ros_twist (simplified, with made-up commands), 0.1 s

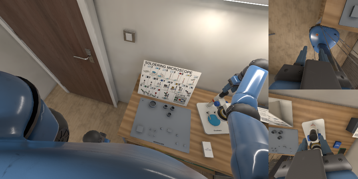R 661 -440 269, 0 0 -100, 32 -95 0, 44. L 138 223 148, 5 0 -100, 0 -100 0, 42. Base. Camera 96 21 941, 49 15 -86, 30 -95 0

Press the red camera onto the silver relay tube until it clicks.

right_twist: {linear: {x: -0.005, y: 0.007, z: -0.002}, angular: {x: -0.02, y: 0.00, z: 0.07}}
right_gripper: {position: 0.044}
left_twist: {linear: {x: 0.000, y: 0.000, z: 0.000}, angular: {x: 0.00, y: 0.00, z: 0.00}}
left_gripper: {position: 0.042}
cmd_vel: {linear: {x: 0.000, y: 0.000}, angular: {z: 0.00}}
